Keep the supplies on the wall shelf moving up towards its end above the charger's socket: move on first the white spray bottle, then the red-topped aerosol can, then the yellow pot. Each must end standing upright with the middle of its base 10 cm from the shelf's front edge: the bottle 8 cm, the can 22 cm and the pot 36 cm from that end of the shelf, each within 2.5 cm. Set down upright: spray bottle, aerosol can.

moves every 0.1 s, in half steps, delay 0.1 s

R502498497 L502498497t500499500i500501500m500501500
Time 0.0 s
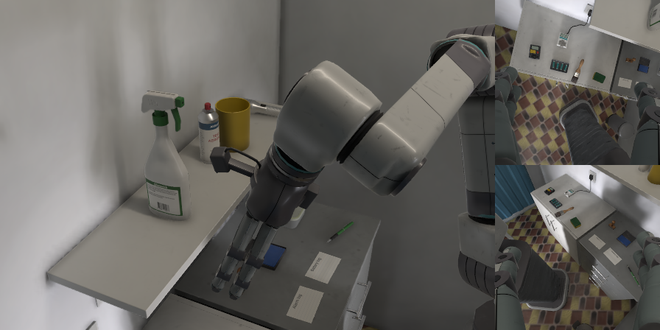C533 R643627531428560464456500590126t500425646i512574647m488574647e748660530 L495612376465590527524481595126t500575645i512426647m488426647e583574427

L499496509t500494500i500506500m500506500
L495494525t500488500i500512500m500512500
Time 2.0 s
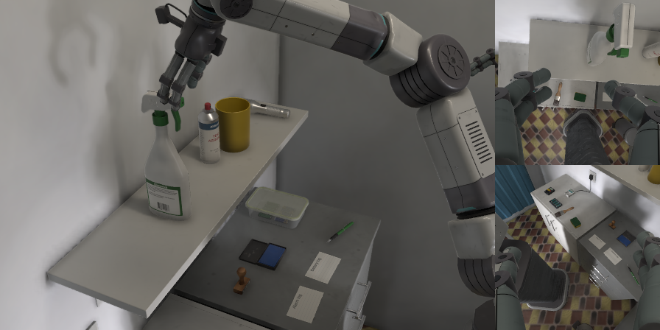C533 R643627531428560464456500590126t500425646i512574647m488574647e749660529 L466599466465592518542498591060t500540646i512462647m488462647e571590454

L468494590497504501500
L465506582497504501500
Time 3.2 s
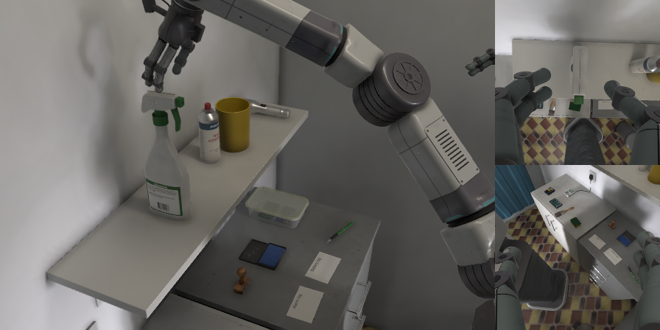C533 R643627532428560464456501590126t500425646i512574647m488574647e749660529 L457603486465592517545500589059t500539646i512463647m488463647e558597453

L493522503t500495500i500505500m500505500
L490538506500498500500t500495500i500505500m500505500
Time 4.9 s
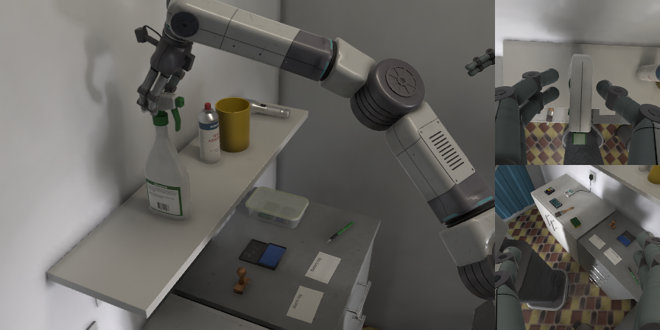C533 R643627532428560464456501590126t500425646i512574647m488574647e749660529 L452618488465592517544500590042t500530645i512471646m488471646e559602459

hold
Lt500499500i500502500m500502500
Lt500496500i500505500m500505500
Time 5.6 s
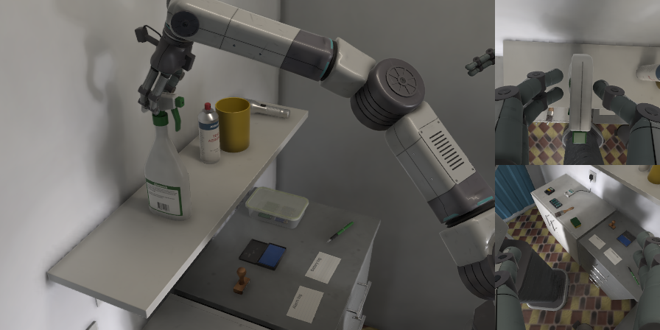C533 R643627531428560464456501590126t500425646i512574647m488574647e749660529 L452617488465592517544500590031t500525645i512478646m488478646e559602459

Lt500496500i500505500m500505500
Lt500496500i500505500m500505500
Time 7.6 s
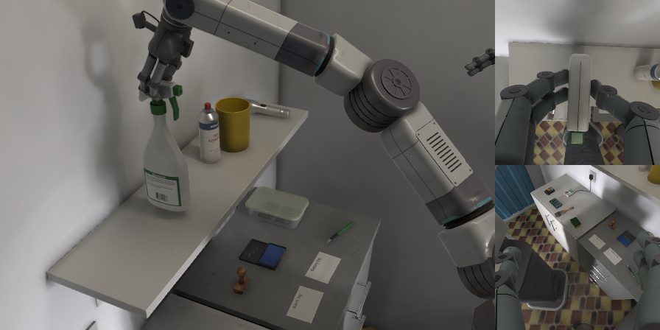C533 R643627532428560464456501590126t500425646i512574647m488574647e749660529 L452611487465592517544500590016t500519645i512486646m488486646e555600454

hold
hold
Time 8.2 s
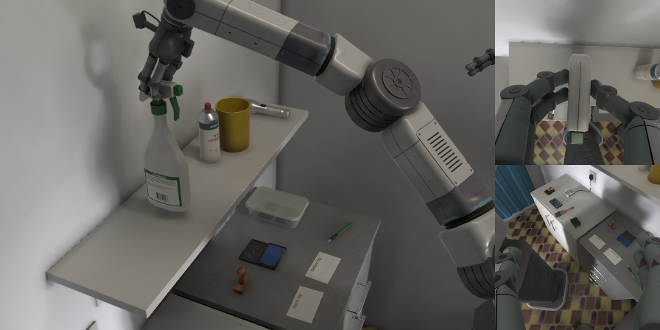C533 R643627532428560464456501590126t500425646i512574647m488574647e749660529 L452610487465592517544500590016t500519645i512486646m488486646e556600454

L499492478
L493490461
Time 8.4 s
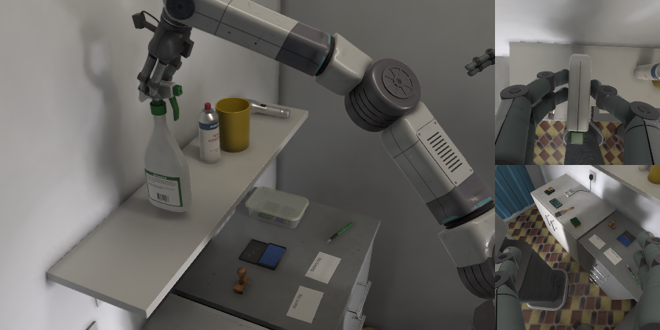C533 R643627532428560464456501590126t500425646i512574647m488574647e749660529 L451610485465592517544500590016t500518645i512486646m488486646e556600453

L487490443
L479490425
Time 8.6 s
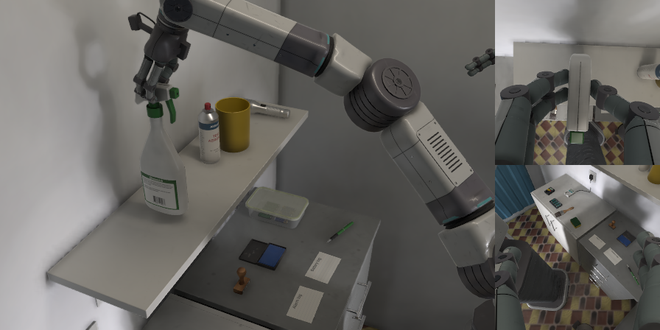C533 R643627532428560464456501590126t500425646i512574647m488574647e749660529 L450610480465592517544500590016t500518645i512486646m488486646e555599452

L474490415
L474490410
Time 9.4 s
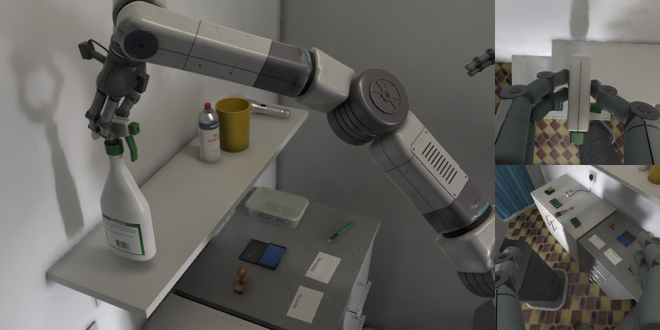C533 R643627531428560464456500590126t500425646i512574647m488574647e749660529 L436611445465592517544500590016t500519645i512486646m488486646e545597436

L500526481
L506524494
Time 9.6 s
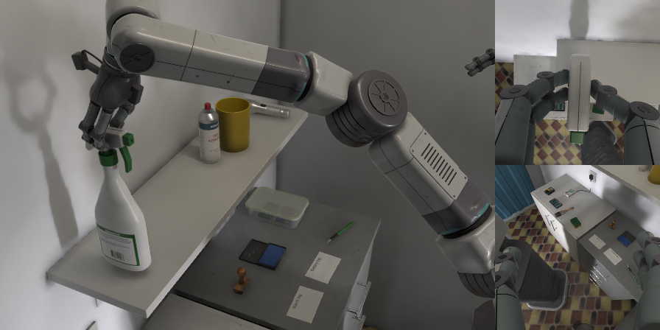C533 R643627531428560464456500590126t500425646i512574647m488574647e749660529 L435615443465592517544500590016t500519645i512486646m488486646e546597437

L507516500
L505508499
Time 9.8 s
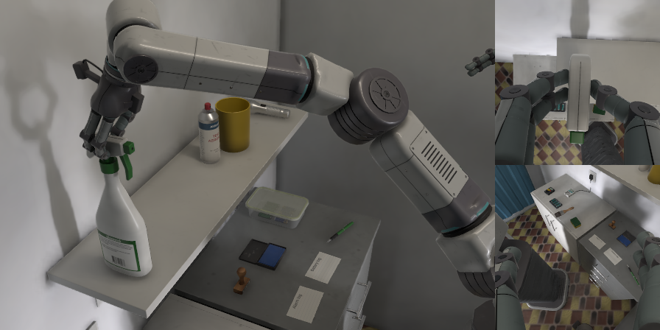C533 R643627532428560464456501590126t500425646i512574647m488574647e749660529 L436617443465592517544500590016t500518645i512486646m488486646e547598439

L505502496
hold
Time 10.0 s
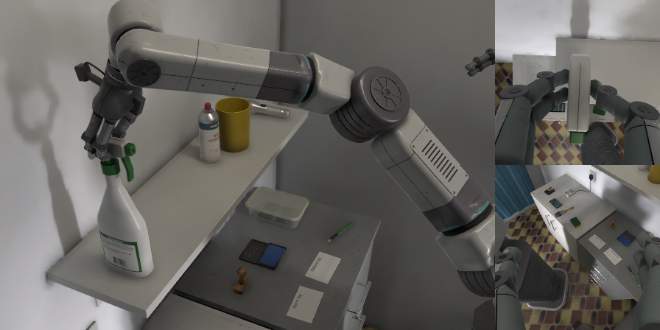C533 R643627532428560464456501590126t500425646i512574647m488574647e749660529 L436618443465592517544500590016t500518645i512486646m488486646e547598440

hold
hold
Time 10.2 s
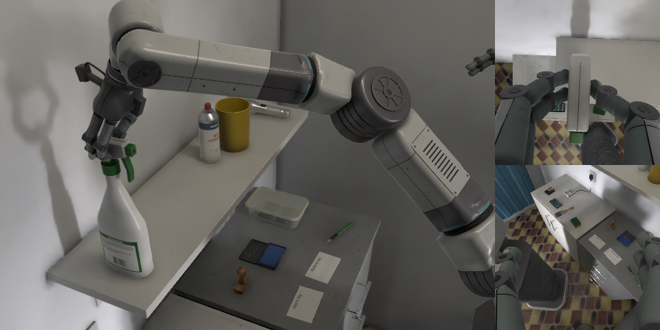C533 R643627531428560464456500590126t500425646i512574647m488574647e749660529 L436618443465592517544500590016t500518645i512486646m488486646e547598440

Lt500485494i500512495m500512495
Lt500499500i500501500m500501500
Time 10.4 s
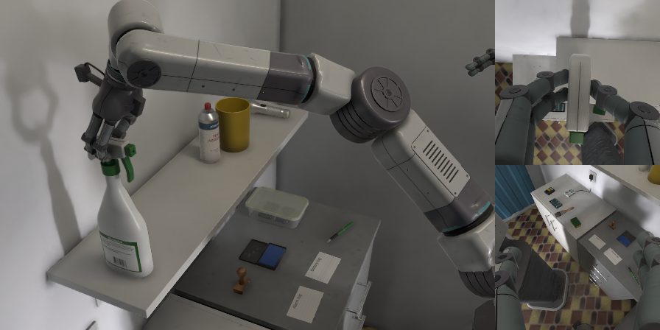C533 R643627531428560464456500590126t500425646i512574647m488574647e749660529 L436618443465592517544500590016t500518645i512486646m488486646e547598439

Lt500501500i500499500m500499500
L502498497t500501500i500499500m500499500
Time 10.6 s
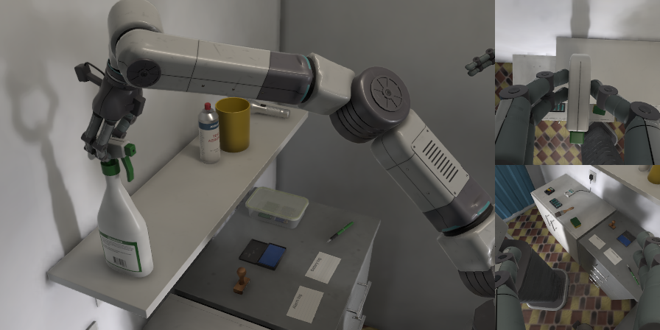C533 R643627532428560464456501590126t500425646i512574647m488574647e749660529 L436617443465592517544500590019t500520645i512484647m488485647e547598439

L502496497t500501500i500498500m500498500
L504492498t500502500i500498500m500498500
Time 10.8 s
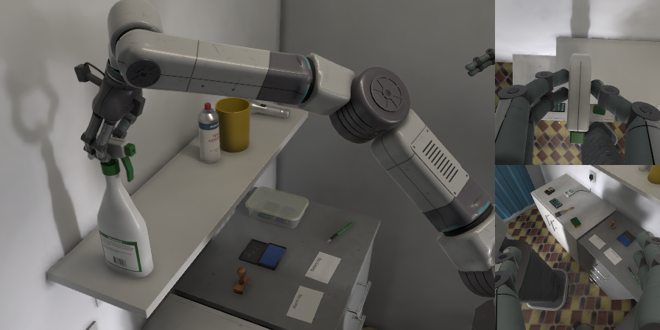C533 R643627531428560464456501590126t500425646i512574647m488574647e749660529 L436618443465592517544500590021t500521645i512483647m488484647e546598439

L507478497t500508500i500490500m500490500
L510460494t500514500i500485500m500485500
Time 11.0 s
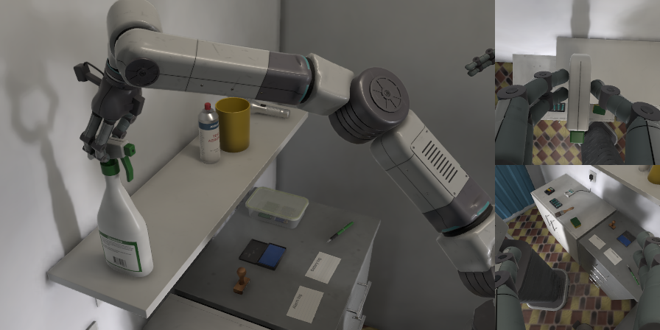C533 R643627531428560464456501590126t500425646i512574647m488574647e749660529 L436616443465592517544500590026t500524645i512481647m488481647e546598438

L522444490t500517500i500482500m500481500
L533436492t500518500i500481500m500481500
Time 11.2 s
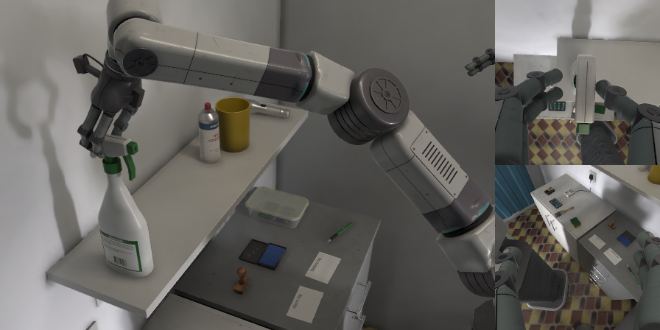C533 R643627531428560464456501590126t500425646i512574647m488574647e749660529 L437611442465592517544500590048t500534645i512470647m488470647e546596436

L538454514t500518500i500481500m500481500
L541478541i500486500m500486500
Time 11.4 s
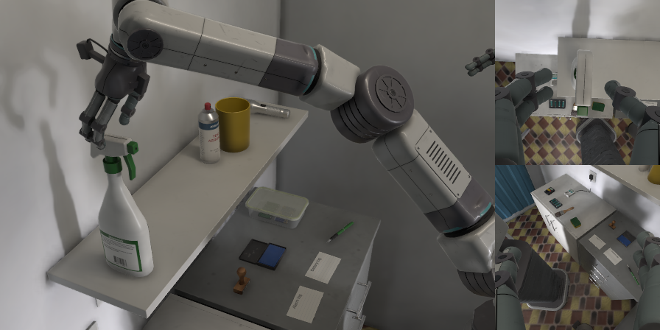C533 R643627531428560464456500590126t500425646i512574647m488574647e749660529 L441605443465592517544500590071t500546646i512458647m488458647e548594436

L539504567500504500500t500506500
L537518587498510499500
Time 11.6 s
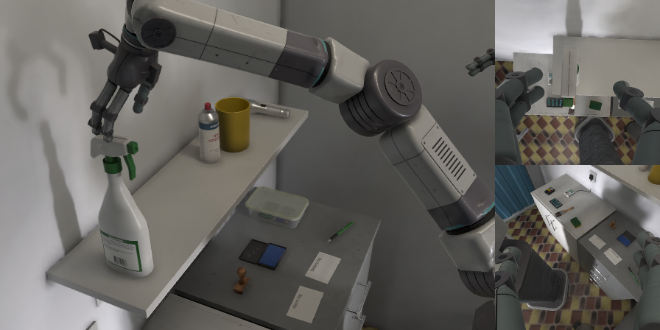C533 R643627531428560464456500590126t500425646i512574647m488574647e749660529 L445606450465592518545500589083t500551646i512451647m488451647e552594442

L535526593498514499500
L536528589499516497500
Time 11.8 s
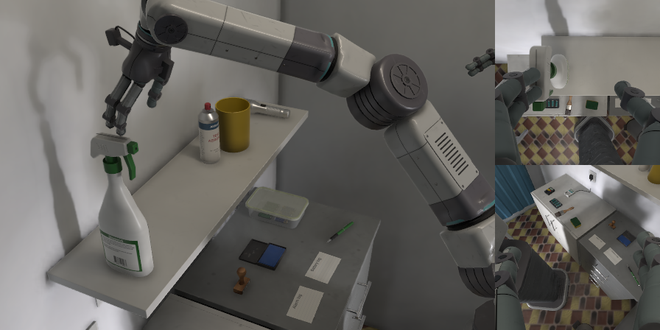C533 R643627532428560464456501590126t500425646i512574647m488574647e748660529 L448609460466592519549501587084t500552646i512451647m488450647e556595447

L538526590499518497500
L539524588500520500500
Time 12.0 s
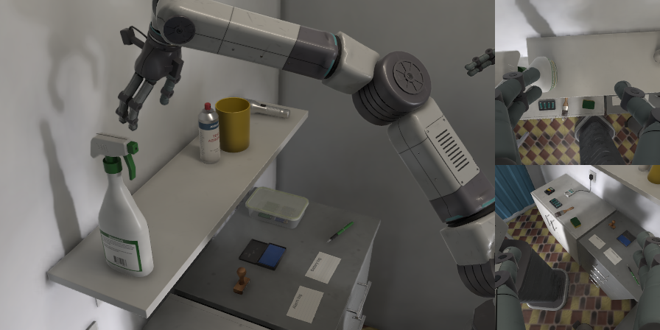C533 R643627532428560464456501590126t500425646i512574647m488574647e749660529 L452612471468593520555501584084t500552646i512451647m488450647e559596452

L538524590500522500500
L538526592499522497500
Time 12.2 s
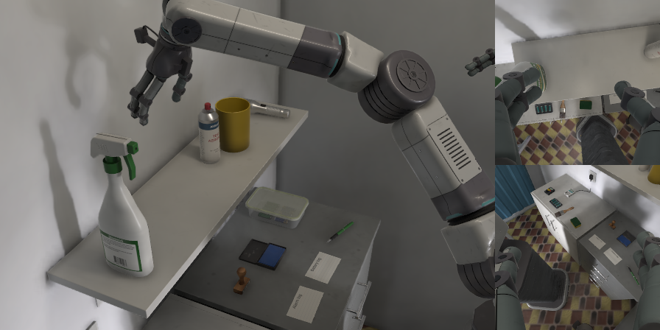C533 R643627531428560464456500590126t500425646i512574647m488574647e749660529 L456615481470593523562501579084t500552646i512450647m488450647e563597456

L536526591499520497500
L536526591498522499500
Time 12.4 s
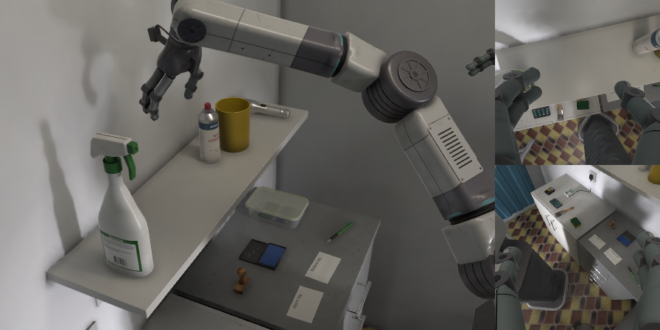C533 R643627531428560464456500590126t500425646i512574647m488574647e749660529 L460618491473593524567500574084t500552646i512450647m488450647e564599459

L536526591498522499500
L536526591501522498500
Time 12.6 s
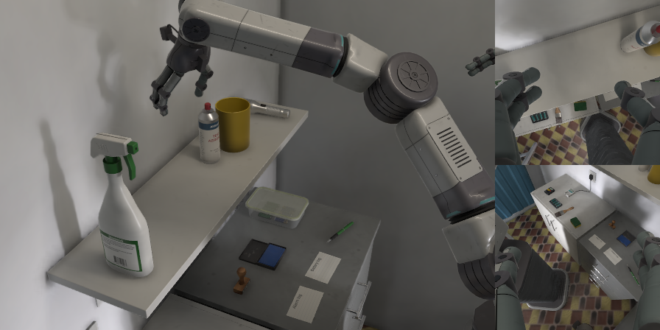C533 R643627532428560464456501590126t500425646i512574647m488574647e749660529 L464622501475593525573501568084t500552646i512450647m488450647e565601462

L535526590501520498500
L534524588498518499500
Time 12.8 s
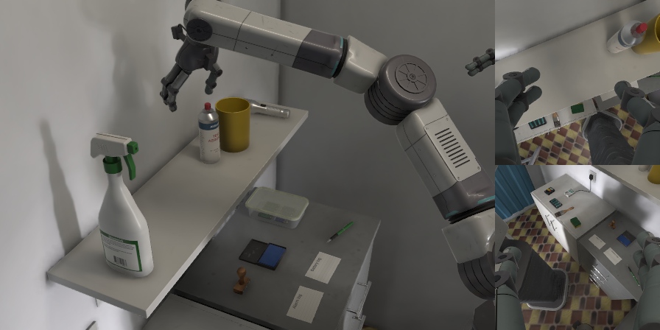C533 R643627532428560464456501590126t500425646i512574647m488574647e749660529 L467625512478594527579500562084t500552646i512450647m488450647e566603464

L535528590498518499500
L533532589501516498500
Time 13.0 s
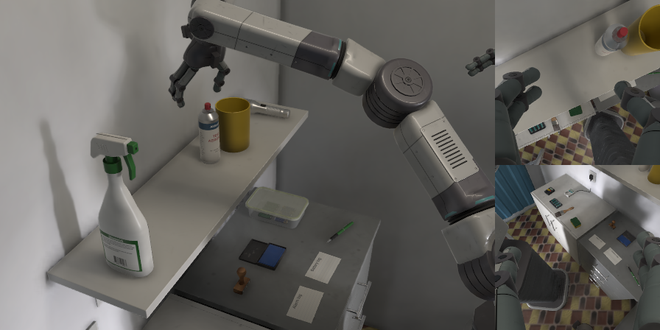C533 R643627531428560464456500590126t500425646i512574647m488574647e749660529 L471628522480594528583501556084t500552646i512450647m488450647e565606466

L526538581501512498500
L520542568500508500500
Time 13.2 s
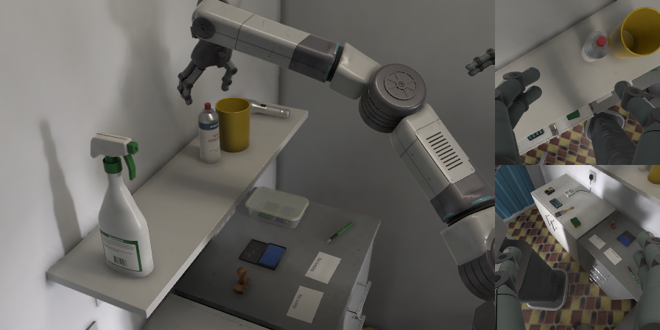C533 R643627532428560464456500590126t500425646i512574647m488574647e749660529 L474633532482594529585500552084t500552646i512450647m488450647e563610468

L512540547502504501500
L505530524
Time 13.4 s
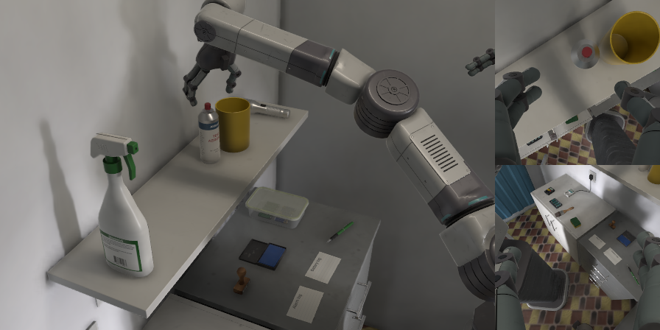C533 R643627532428560464456501590126t500425646i512574647m488574647e749660529 L475638538482594529586500551084t500552646i512450647m488450647e562613469

L503514507
hold
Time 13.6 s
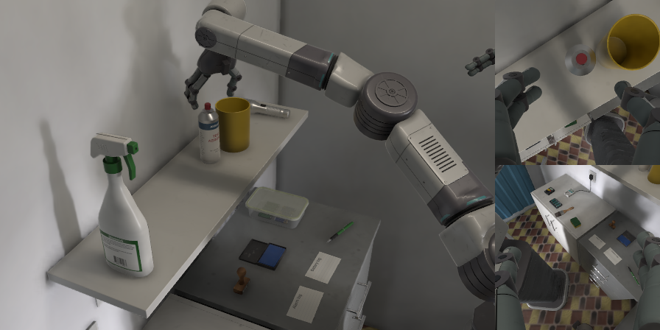C533 R643627532428560464456501590126t500425646i512574647m488574647e749660529 L475640539482594529586500551084t500552646i512450647m488450647e562614470

hold
hold
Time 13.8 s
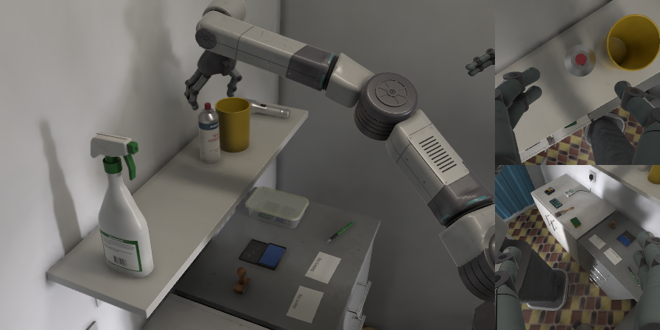C533 R643627531428560464456500590126t500425646i512574647m488574647e749660529 L475640539482594530586500551084t500552646i512450647m488450647e562614470

hold
hold
L499498497
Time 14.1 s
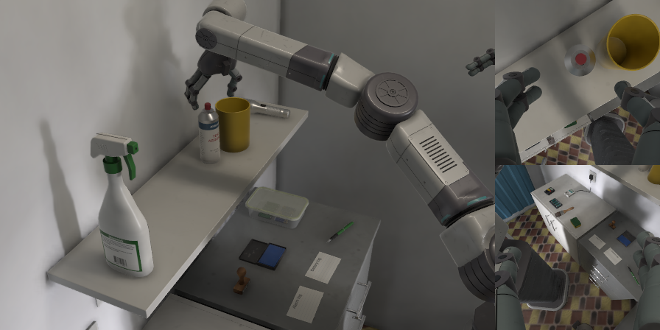C533 R643627532428560464456500590126t500425646i512574647m488574647e749660529 L475640539482594530586500551084t500552646i512450647m488450647e562614470

hold
L500498496
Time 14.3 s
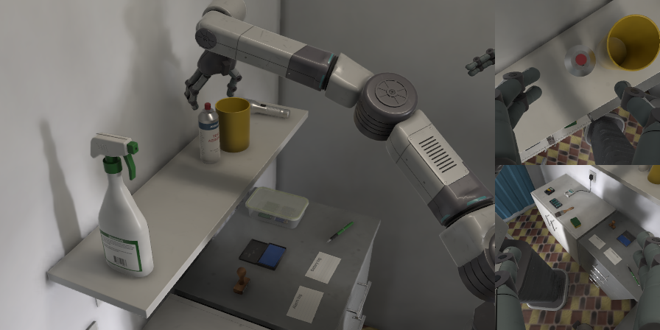C533 R643627532428560464456501590126t500425646i512574647m488574647e749660529 L475640539482594530586500551084t500552646i512450647m488450647e561614470

hold
hold
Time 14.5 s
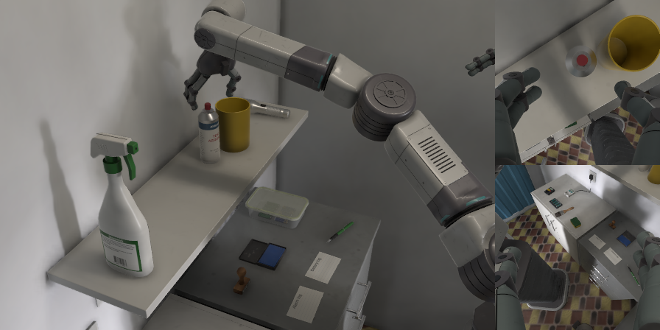C533 R643627532428560464456501590126t500425646i512574647m488574647e749660529 L475640539482594530586500551084t500552646i512450647m488450647e561614470

hold
L501516503500502500500t500493500i500504500m500504500
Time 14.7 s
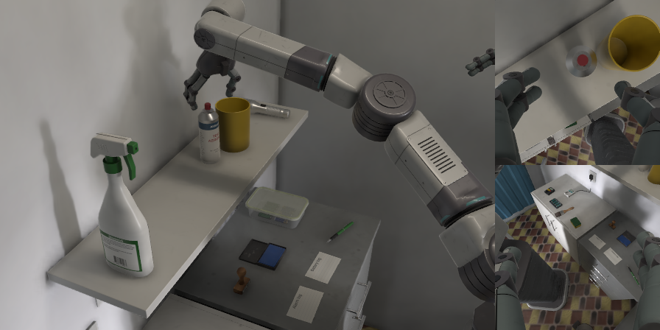C533 R643627531428560464456500590126t500425646i512574647m488574647e749660529 L475640539482594530586500551084t500552646i512450647m488450647e561614470

L498536508500506500500
L493558517502508501500i500504500m500505500
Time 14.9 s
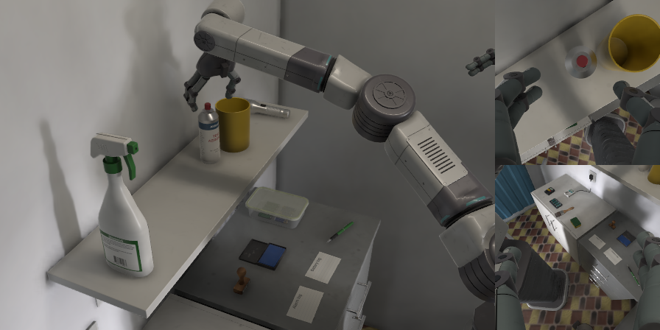C533 R643627531428560464456500590126t500425646i512574647m488574647e749660529 L474644540483594530587500549077t500547646i512453647m488453647e561616470

L489568522502510501500i500505500m500505500
L490568520502510501500
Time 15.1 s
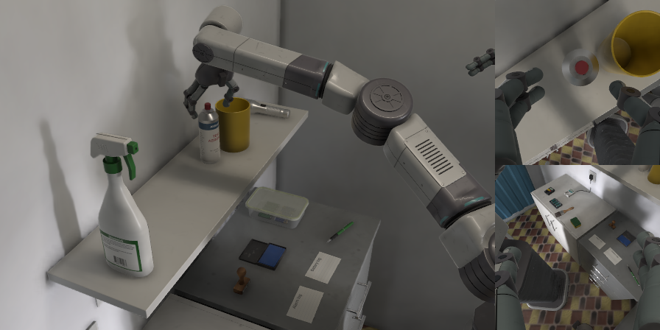C533 R643627532428560464456500590126t500425646i512574647m488574647e749660529 L473651543484594531589500546073t500545646i512455647m488455647e560619472

L493558517502508501500m500503500
L496540511502506501500t500498500
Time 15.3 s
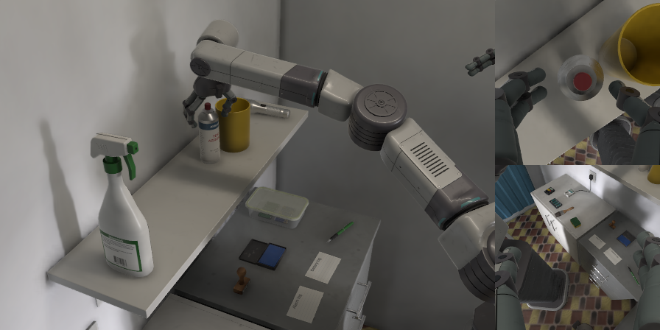C533 R643627532428560464456501590126t500425646i512574647m488574647e749660529 L472658546485594532590500543071t500545646i512457647m488457647e559622473

L500526504t500496500i500505500m500505500
L503510499t500499500i500501500m500501500
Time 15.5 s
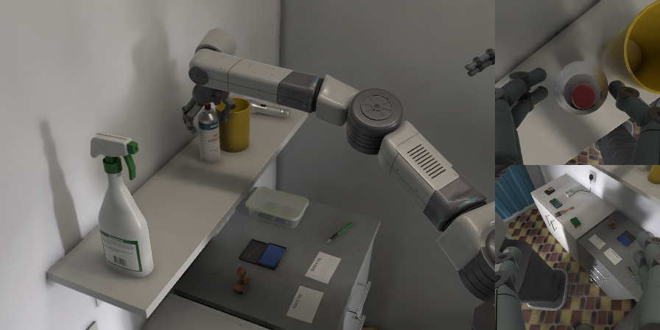C533 R643627532428560464456501590126t500425646i512574647m488574647e749660529 L471661546485594532591500542069t500544646i512458647m488458647e559623473

L504500498t500499500
hold
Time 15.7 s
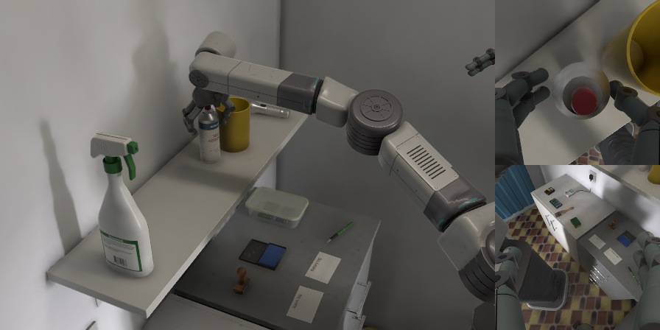C533 R643627531428560464456500590126t500425646i512574647m488574647e749660529 L471662547485593532591500542066t500543646i512459647m488460647e559624473

Lm500499500
Lt500497500i500503500m500503500
Lt500495500i500505500m500505500
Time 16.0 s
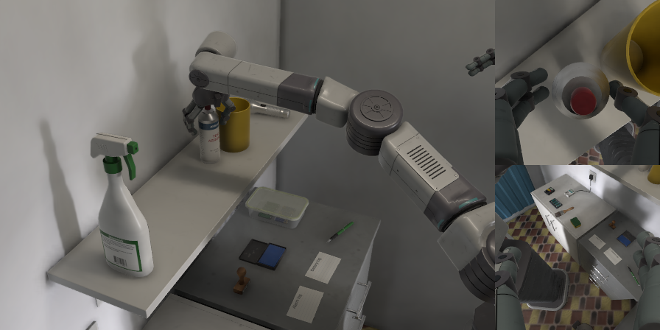C533 R643627532428560464456500590126t500425646i512574647m488574647e749660529 L471662547485593532591500542065t500542646i512459647m488459647e559624473

Lt500495500
Lt500495500i500505500m500505500
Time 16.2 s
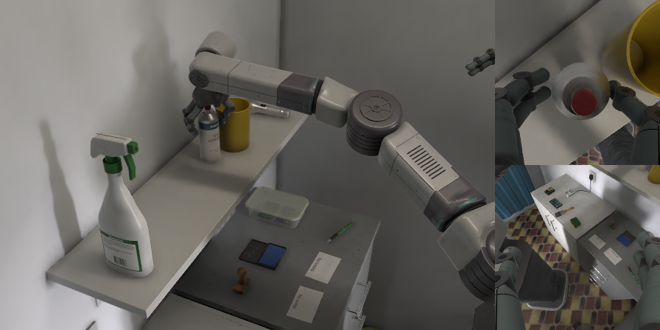C533 R643627532428560464456501590126t500425646i512574647m488574647e749660529 L471662547485593532591500542060t500539646i512462647m488462647e559624473

Lt500495500i500505500m500505500
Lt500495500i500505500m500505500
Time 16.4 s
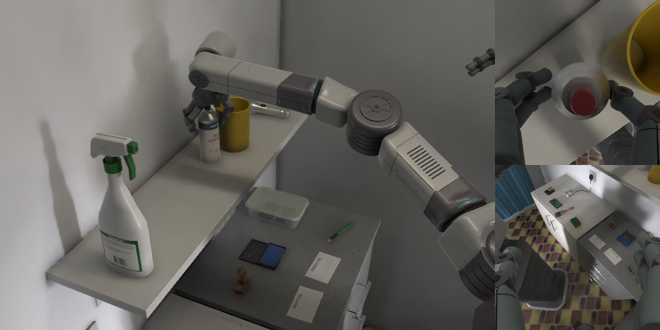C533 R643627532428560464456501590126t500425646i512574647m488574647e749660529 L471662547485593532591500542055t500537646i512464647m488465647e559624473

Lt500495500i500505500m500505500
Lt500495500i500505500m500505500
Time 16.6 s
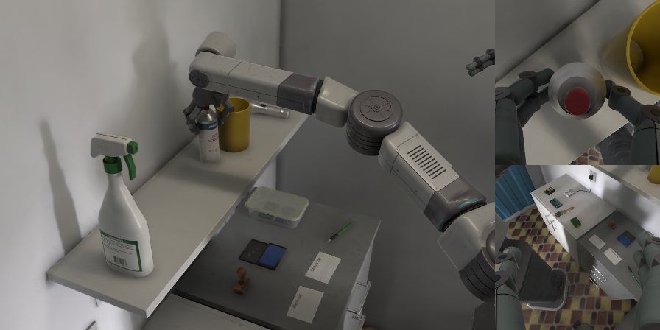C533 R643627532428560464456500590126t500425646i512574647m488574647e749660529 L471662547485593532591500542048t500533646i512468647m488468647e559624473

Lt500500499i500506500m500501500
Lt500496499i500503499m500503499
Lt500489497i500506498m500507498
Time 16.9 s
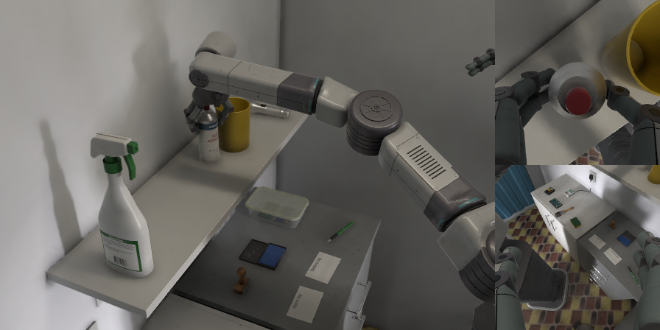C533 R643627532428560464456501590126t500425646i512574647m488574647e749660529 L471662547485593532591500542048t500534646i512470647m488469647e559624473

Lt500483496i500510497m500511497
Lt500483496i500511498m500512498
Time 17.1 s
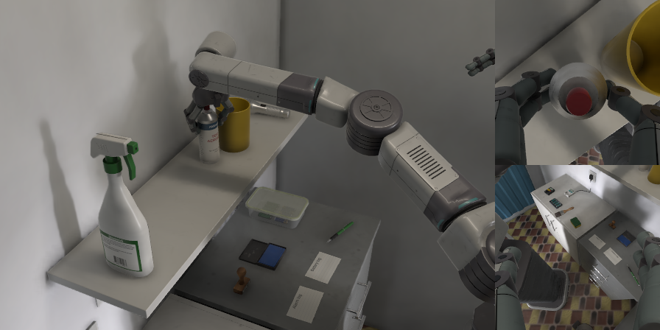C533 R643627532428560464456501590126t500425646i512574647m488574647e749660529 L471662547485593532591500542046t500533645i512470647m488469646e559624473

L503482495i500512497
L504468493
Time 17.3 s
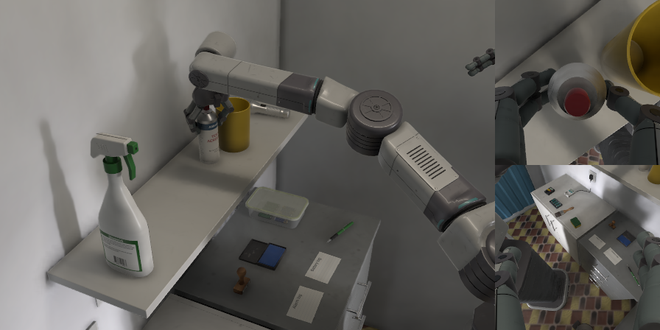C533 R643627532428560464456501590126t500425646i512574647m488574647e749660529 L471662547485593532591500542045t500532645i512470647m488469647e558624473

L503462490m500513497
L503466490
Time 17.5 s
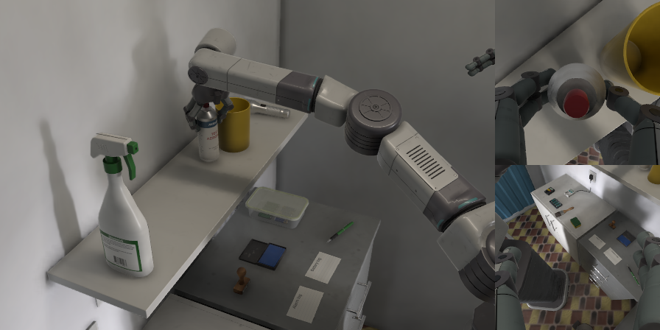C533 R643627532428560464456501590126t500425646i512574647m488574647e749660529 L471659546485593532591500542045t500532645i512470646m488469647e557623472

L504478493500502500500
hold
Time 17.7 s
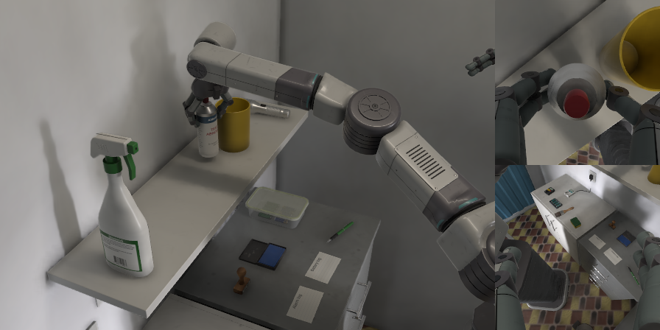C533 R643627531428560464456500590126t500425646i512574647m488574647e749660529 L471656546485593532591500542045t500532645i512470646m488469647e557622471

hold
hold
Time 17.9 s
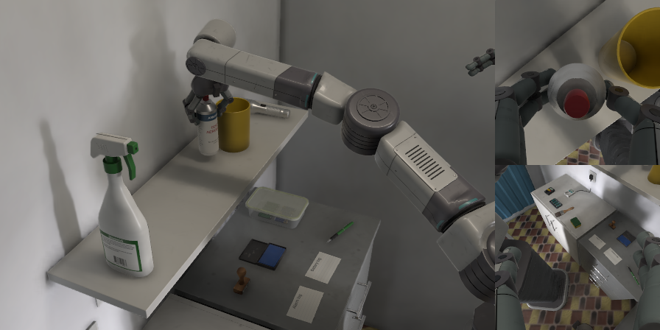C533 R643627531428560464456500590126t500425646i512574647m488574647e749660529 L471655546485593532591500541045t500532645i512470646m488469647e556622471

L500496481500496500500
L494494459500492500500
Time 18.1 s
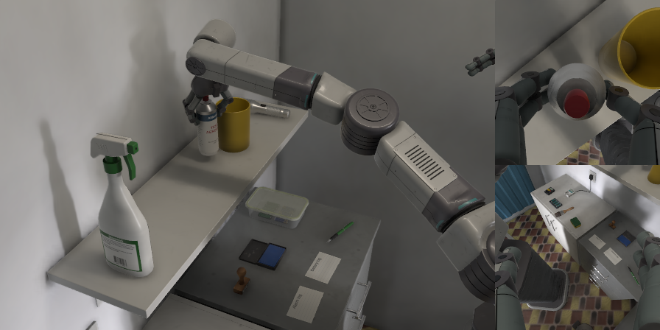C533 R643627532428560464456501590126t500425646i512574647m488574647e749660529 L471656546485593532591500541045t500532645i512470646m488469647e557622471

L488492437502486501500
L484492421502480501500
